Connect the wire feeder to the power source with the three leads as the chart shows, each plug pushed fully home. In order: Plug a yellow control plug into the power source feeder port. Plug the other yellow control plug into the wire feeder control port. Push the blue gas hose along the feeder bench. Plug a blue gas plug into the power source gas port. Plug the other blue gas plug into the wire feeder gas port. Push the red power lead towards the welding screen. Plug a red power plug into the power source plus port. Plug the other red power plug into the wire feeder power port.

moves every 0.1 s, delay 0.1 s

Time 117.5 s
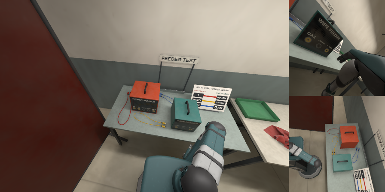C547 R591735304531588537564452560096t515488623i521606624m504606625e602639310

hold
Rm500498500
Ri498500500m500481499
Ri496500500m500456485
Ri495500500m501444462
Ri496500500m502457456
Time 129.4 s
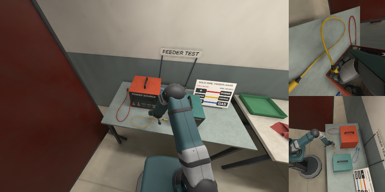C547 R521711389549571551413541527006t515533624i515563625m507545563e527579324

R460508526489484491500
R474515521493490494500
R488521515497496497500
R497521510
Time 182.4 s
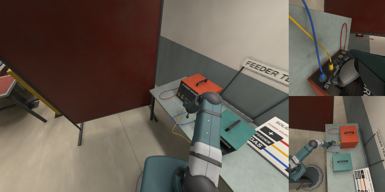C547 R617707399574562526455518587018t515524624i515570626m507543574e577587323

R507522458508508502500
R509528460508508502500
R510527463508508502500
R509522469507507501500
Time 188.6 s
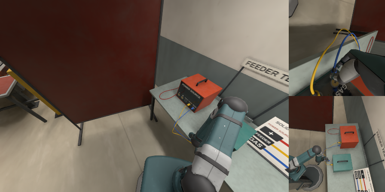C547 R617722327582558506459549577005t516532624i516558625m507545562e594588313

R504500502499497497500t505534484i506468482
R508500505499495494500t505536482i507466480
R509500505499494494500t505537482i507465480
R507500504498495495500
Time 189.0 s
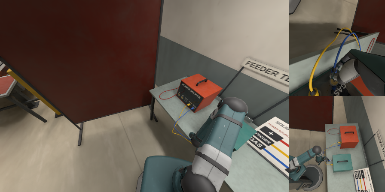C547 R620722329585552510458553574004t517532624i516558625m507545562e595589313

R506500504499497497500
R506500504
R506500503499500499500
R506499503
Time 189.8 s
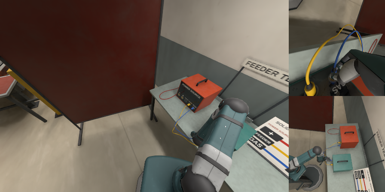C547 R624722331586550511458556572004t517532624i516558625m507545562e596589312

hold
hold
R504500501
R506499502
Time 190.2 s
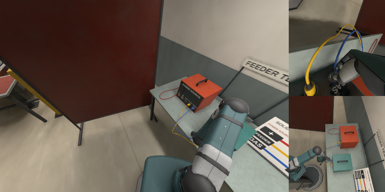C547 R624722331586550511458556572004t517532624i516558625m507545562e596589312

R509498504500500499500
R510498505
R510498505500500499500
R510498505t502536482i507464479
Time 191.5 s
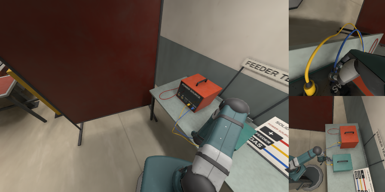C547 R625722332586550511458556571004t517533624i516558626m507545562e596589312

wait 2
R499500499t501519493i503480492
R500500499t501500500i500499500
Rt500498500i500502500
Rt500496500i500504500
Rt500491500i500511499m500500502
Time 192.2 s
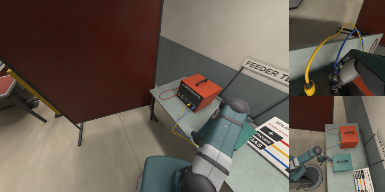C547 R625722332586550511458556571008t516530624i516561626m507545562e596589312

R499499499t499488500i500514499m500497504
R494496498t499493500i500509499m500500506
R489493498501499500500i500503500m500500506
R484489498500497500500t500501500m499500506
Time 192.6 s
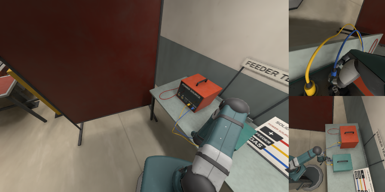C547 R623721331586550512458556571023t516521624i516573625m507544567e595588312

R481486497500496500500m499500505
R477480495500496500500m500499504
R474472495500496500500m500500502
R474465501500497503500m500500502
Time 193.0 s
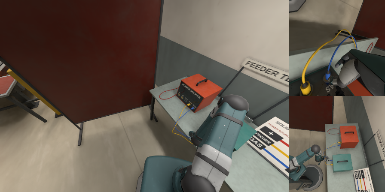C547 R614714330585550516454556569021t516522624i516572625m506543573e589579312

R478462509500500507500
R482465521500506513500
R485469532499511517500
R488474536498513518500
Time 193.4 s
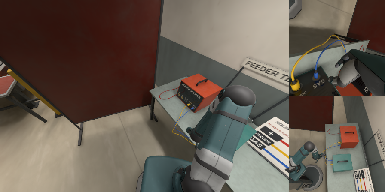C547 R605699336578561514449549571021t516522624i516572625m506544574e576561305

R490478534498513516500
R492482529498512513500
R493486523498509510500
R495492513499505506500
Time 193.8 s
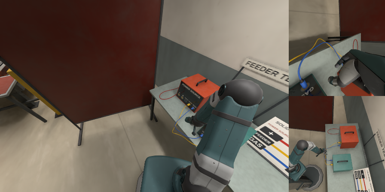C547 R601691348564577499453541578021t516522624i516572625m506544574e570554301

hold
R499500501500500500500
hold
hold
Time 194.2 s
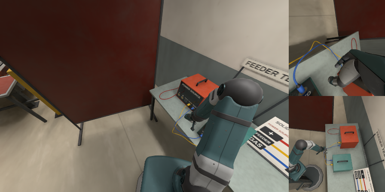C547 R600690350562579497454540579021t516522624i516572625m506544574e569554301

B507500504
B518500510
B531500518
B542501525
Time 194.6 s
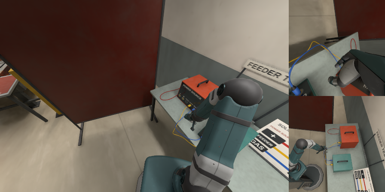C547 R600690350562578497454540579021t516522624i516572625m506544574e569554302

B552502531
R500500501 B560502534
B564502534
B565502535
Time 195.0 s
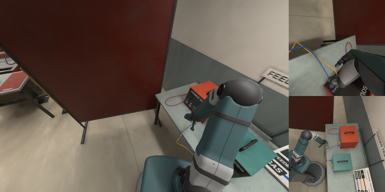C547 R600690350562579497454540579021t516522624i516572625m506544574e569554301

B564502535
B560502533
B554502530
B545501524
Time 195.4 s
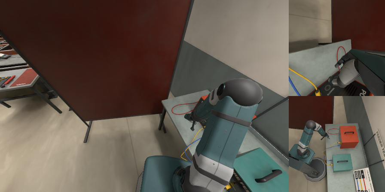C547 R600690350562579497454540579021t516522624i516572625m506544574e569554300

B534501517
R500499498 B520501511
B508500505
hold
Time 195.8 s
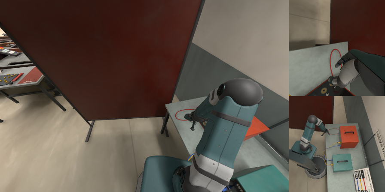C547 R600690350562578496454540579021t516522624i516572625m506544574e569554300

hold
hold
R500501502500501501500
R499503507499505504500
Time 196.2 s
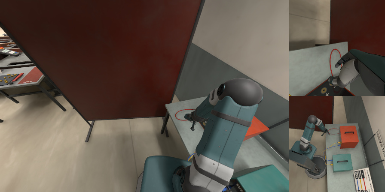C547 R600690350562579496454540580021t516522624i516572625m506544574e569554301

R498506515498509507500
R497510524496514511500
R496513529495518513500
R495514530495520513500
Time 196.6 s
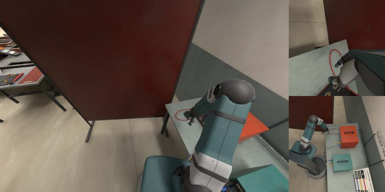C547 R599695358547586481465538585021t516522624i516572625m506544574e570560307

R494514530494521512500
R494514531494521511500
R494514531494521510500
R495514530493522509500
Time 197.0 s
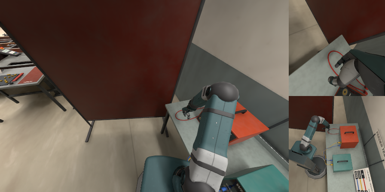C547 R596701371523590462485542590021t516522624i516572625m506544574e572571316

R495515529493522508500
R496514527493521507500
R496513525493519506500
R497511520495516504500
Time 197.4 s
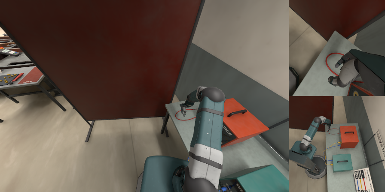C547 R593706382499586449508551585021t516522624i516572625m506544574e573585324

R497508515496512503500
R498504508
R500501503500502500500
hold
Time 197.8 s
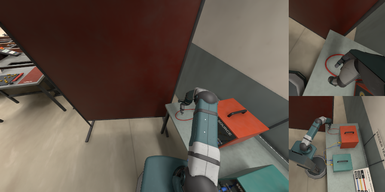C547 R592709386491584446516555582021t516522624i516572625m506544574e573592326

hold
R501508500
R503517501
R504525501500501500500
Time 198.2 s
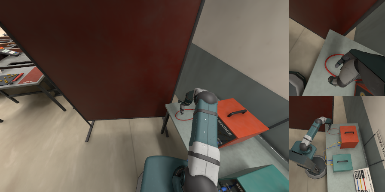C547 R593712386491584446516555582021t516522624i516572625m506544574e574594327

R505529501
R504530500
R503528500
R502524500
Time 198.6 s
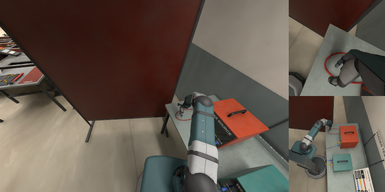C547 R595724386491584446516555582021t516522624i516572625m506544574e575605329

R501519500
R500514500
R500510500
R500505500
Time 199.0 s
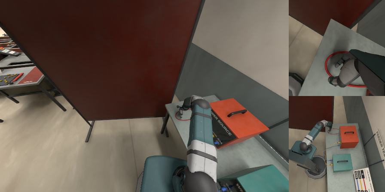C547 R595731386491584446516555582021t516522624i516572625m506544574e575611329

hold
hold
R493500501500499500500
R485500501500498500500
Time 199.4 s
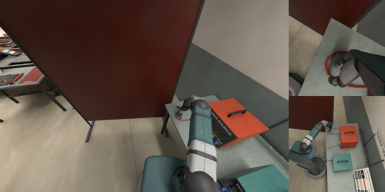C547 R594731386491584446516555582021t516522624i516572625m506544574e575611330

R478500501500496500500
R474500501500495500500
R471500502500495500500
R471500502500495500500
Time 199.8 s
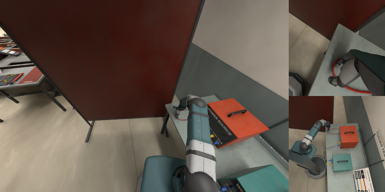C547 R584731387495584446511554583021t516522624i516572625m506544574e569608331

R471500502500494500500i499500500
R471500502500494500500
R472502502500494500500
R472505501500495500500
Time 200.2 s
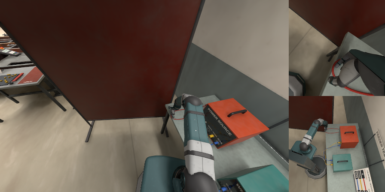C547 R572731388499584446503554584021t516522624i515572625m506544574e562607333

R474510501500495500500
R475513501499495500500
R475514502499495500500
R474511502500495500500i501499500
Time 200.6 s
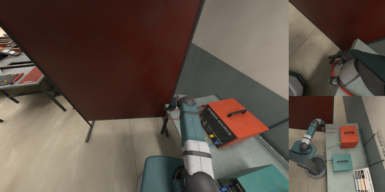C547 R561736389503584445497555584021t516522624i515572625m506544574e556611335

R473509502500495500500
R472508502500494500500
R472509501500494500500
R473509501500495500500i500500501
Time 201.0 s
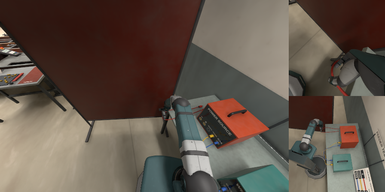C547 R550740390508584446490555583021t516522624i516571625m506544574e549615335

R474510502500495500500
R474512502501495500500
R474513502501495500500
R474513502500495500500
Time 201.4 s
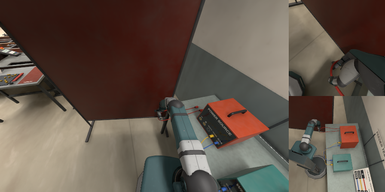C547 R539745391512584447484554582021t516522624i515572626m506544574e543620336

R474513502500495500500i500500499
R475513501500495500500
R477513501500495500500i499500499
R479512501500496500500
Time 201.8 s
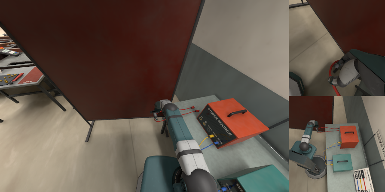C547 R528750391516583447478555581021t516522624i515571625m506544574e536628335

R483510501501497500500
R486507501501497500500
R492503501
hold
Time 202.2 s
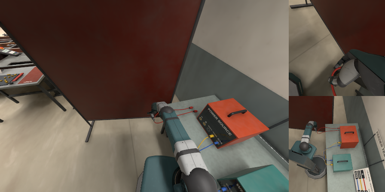C547 R523754392518584448475555580021t516522624i515571625m506544574e533633334

R500500500
hold
hold
hold
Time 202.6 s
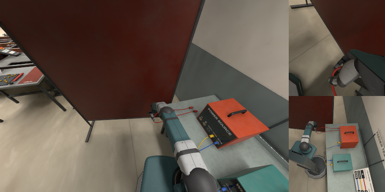C547 R523754392518584449475554580021t516522624i515571625m506544574e533633334

hold
R499487500
R497472500
R497458500
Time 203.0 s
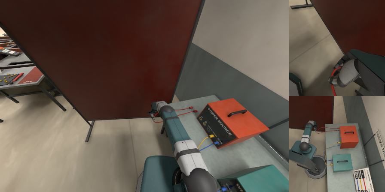C547 R522748392518584449475554580021t516522624i515571625m506544574e533626334

R500451499
R505447501
R509448502499501500500
R514449503499502500500
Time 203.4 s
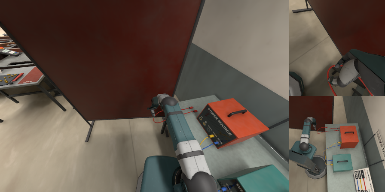C547 R524727392518584449475554581021t516522624i515571625m506544574e534605334

R521452503501503500500
R532461504504502500500
R542472505507501500500
R550483505509500499500
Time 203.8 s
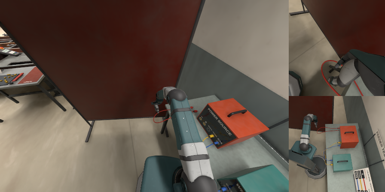C547 R536710394516587454477549584021t516522624i515571625m506544574e541590331

R552491505510500498500
R553496505511499497500
R553499505512499496500
R554502504512498495500
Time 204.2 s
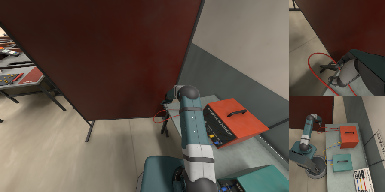C547 R558708397520593469478535591021t516522624i515571625m506544574e552584328

R553505504511498494500
R553506504511499494500
R553507504512499493500
R553507504511498492500
